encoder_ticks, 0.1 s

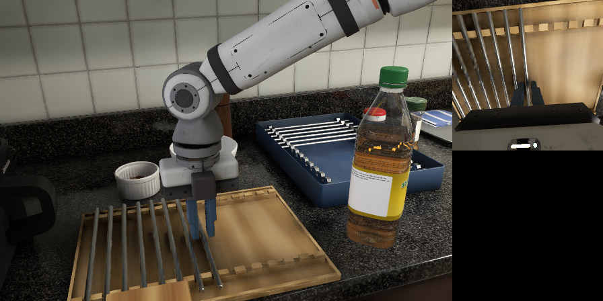R joints -59 58 63 0 59 61, 417 598 944, 0 0 -100, -3 -100 0, 14. Torso joints 569. Base. Camera -90 693 1294, 89 -24 -39, -28 -96 -3
1375,2703,2764,2048,2724,2740,14,569,0,0,2048

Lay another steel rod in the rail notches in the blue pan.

1374,2708,2767,2048,2714,2740,14,569,0,0,2048
